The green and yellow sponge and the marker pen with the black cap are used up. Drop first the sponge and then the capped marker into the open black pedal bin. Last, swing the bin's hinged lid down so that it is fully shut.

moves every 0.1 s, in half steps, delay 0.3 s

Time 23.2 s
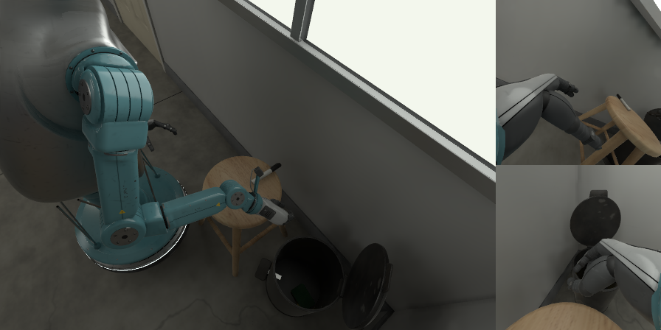C557 R536697336546577545566504425012t516528623i516566624m506544573e432646303 L422703410577525441440494420096t515512623i521394624m504394625e328636426

R458478590498506497500t500499500e524514521
R463488582499504498500e532514523
R470500571498502501500e535514524
R480510553e535510516
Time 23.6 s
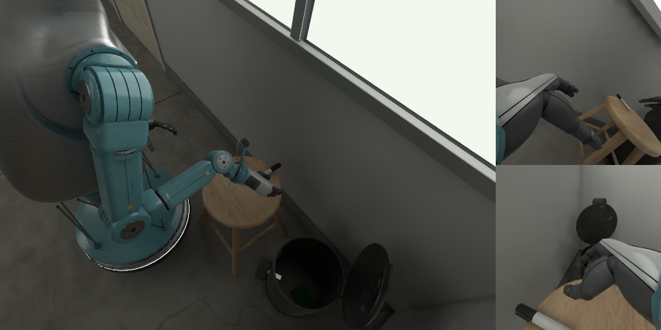C557 R526690356551576540561501421029t515516624i515577626m506544574e432647307 L422703410577525441440494420096t515512623i521394624m504394625e328636426

R487516538500500500500e533508508
R494512522e527504503
R498506508e520500498
R499502503e510500497
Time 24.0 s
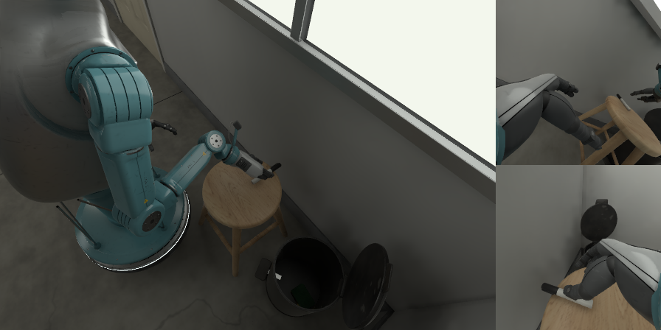C557 R521691369552577538560500420029t515516624i515577626m506544574e439650311 L422703410577525441440494420096t515512623i521394624m504394625e328636426

Re503500498
hold
hold
R504520502t500503500i500497500
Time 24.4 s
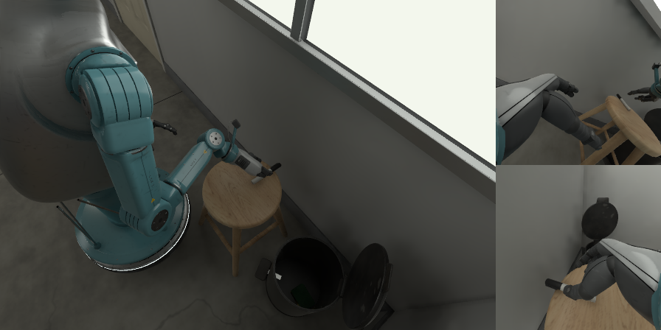C557 R520692372552576539560500420029t515516624i515577626m506544574e443650311 L422703410577525441440494420096t515512623i521394624m504394625e328636426

R509538507t500505500i500495499
R510548508t501517498i501483497m500500498
R508548509t500503500i500496500m500500501
R507544508t500497501i500504501m500500501
R506536506i499508501
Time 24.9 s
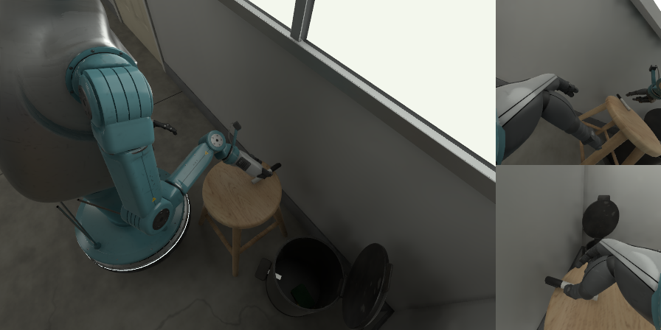C557 R521696372552576539560500420026t515518624i515575625m506544574e444651312 L422703410577525441440494420096t515512623i521394624m504394625e328636426

R502528503t500496500
R501520502e508500502
R500512500
hold
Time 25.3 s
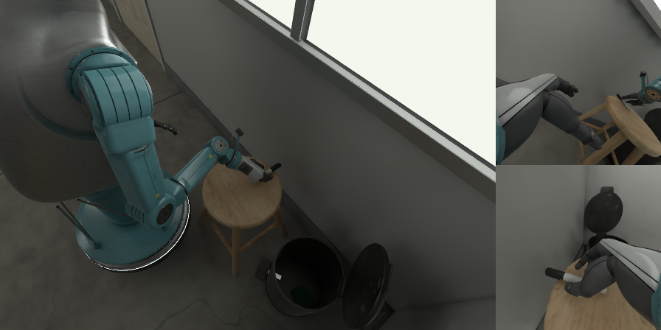C557 R523705374552576539560500420022t515521625i515573625m506544574e445652316 L422703410577525441440494420096t515512623i521394624m504394625e328636426

Ri500501500
Rt499500500
Rt499502500i500498500
Rt499508500i500492500
Rt499512500i500489500
Rt499511500i500488500
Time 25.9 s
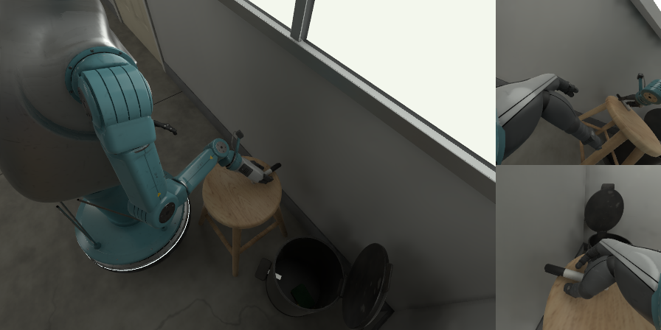C557 R523707374552576539560500420024t516520624i516574625m506544574e446652317 L422703410577525441440494420096t515512623i521394624m504394625e328636426

Rt498511500i500489500
Rt500513496i502485495m500500499
Rt502529488i505470487m500500497
Rt504539479i508462478
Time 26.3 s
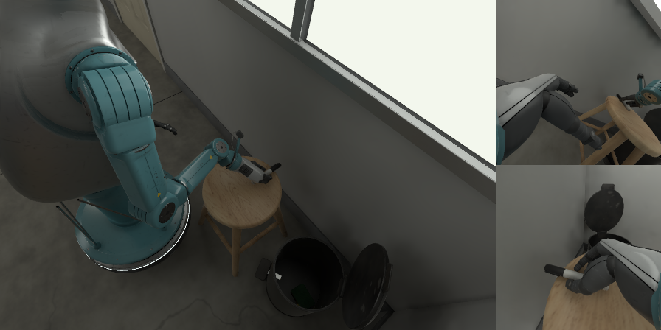C557 R523707374552576539560500420010t517529624i516566626m506544574e446652317 L422703410577525441440494420096t515512623i521394624m504394625e328636426

Ri507464480m500500497
Rm500500497
R499500498m500500497
R502486492m500500497
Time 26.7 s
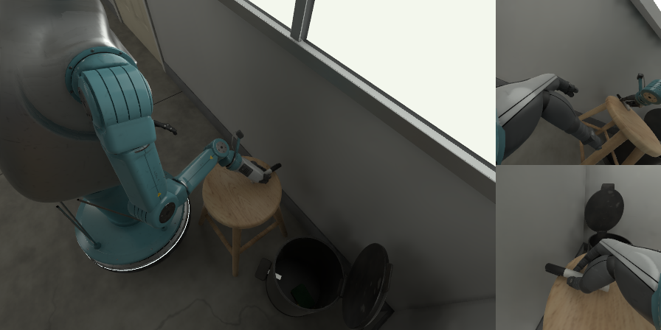C557 R523708374552576539560500420003t517534624i516559625m506544572e446652317 L422703410577525441440494420096t515512623i521394624m504394625e328636426

R509468481
R519458461t502531485i506469484m500500497
R527458440t501525490i504475489m500500497
R535466421t501517494i503482493m500500497e517476430
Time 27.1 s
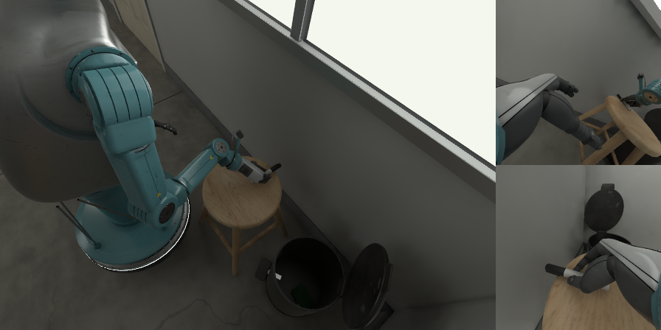C557 R523707373552576539560500420002t517535624i516560625m506544568e446652316 L422703410577525441440494420096t515512623i521394624m504394625e328636426

R540474411t502515495i502484494m500500497e522470424
R542484406e520464428
R543492405t504517494m500501498e517462434
R543502405e518462440
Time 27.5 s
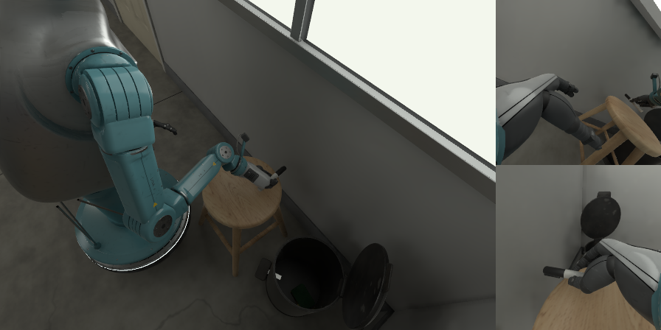C557 R528698361552576539560500420003t514534624i518560625m506544565e447648305 L422703410577525441440494420096t515512623i521394624m504394625e328636426

R542508403e519462445
R541514404e517464455
R542520406498502501500e518468464
R543526407e519474473
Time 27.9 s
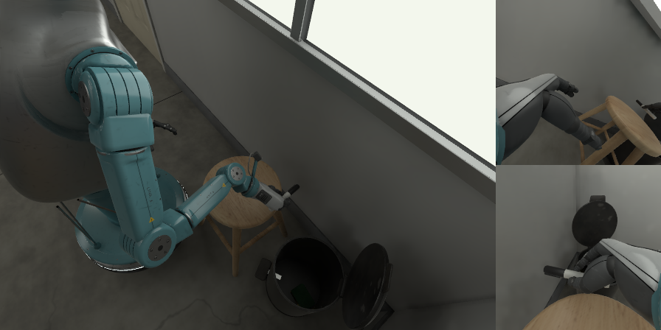C557 R537696341551576539560500420004t515534624i517560625m506545562e451640290 L422703410577525441440494420096t515512623i521394624m504394625e328636426

R541532408e519480482
R539542412t504520492i503481492e518490492
R536550416t504524490i503477490e519502505
R534560424t505528488i504474488e513520525
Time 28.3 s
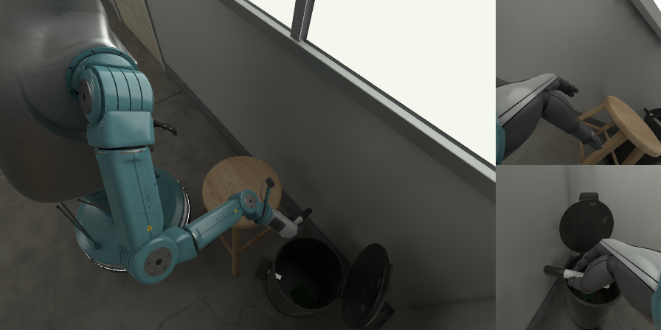C557 R546700321551577538560500420004t515534624i517560625m506545562e455633282 L422703410577525441440494420096t515512623i521394624m504394625e328636426

R530564433t506531485i502470484e512536544
R522568447t508534483i503466482e513544557
R516564460t508538479i508464480e515546568
R509554476
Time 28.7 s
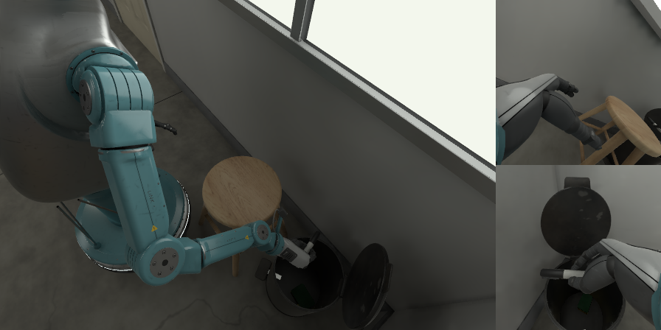C557 R554711303551577538560500420003t514535624i520560625m506545562e459634283 L422703410577525441440494420096t515512623i521394624m504394625e328636426

R505542488
R501524495t505537480
R499512498t504534483i507467482
Rt503528487i505473487m500501499
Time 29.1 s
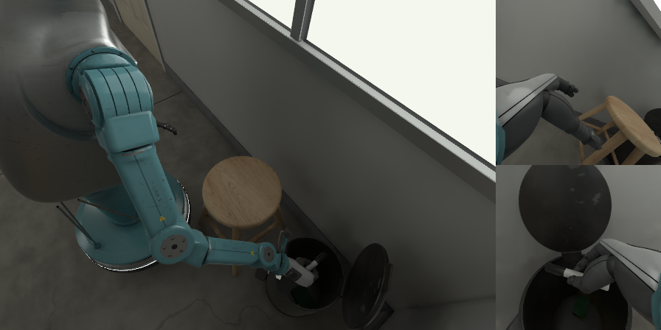C557 R558724294551577539560500420002t517535624i516560625m507545562e462643296 L422703410577525441440494420096t515512623i521394624m504394625e328636426

Rt502521492i504479492
Rt501515495i502485495
hold
Rt499503501i499503500m499496505
